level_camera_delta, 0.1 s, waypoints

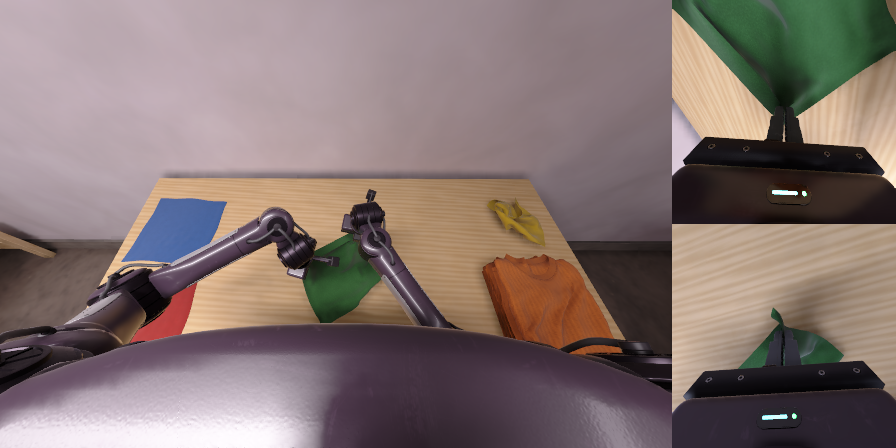R 73 661 373, -1 95 31, 98 8 -20, 2. L -92 660 270, -1 96 28, -28 26 -93, 3. Base. Head 0 58. Camera 1594, 0 85 53, 100 0 0

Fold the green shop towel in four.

R506468503508511503500 L495469518509510503503 B500500500 E502499
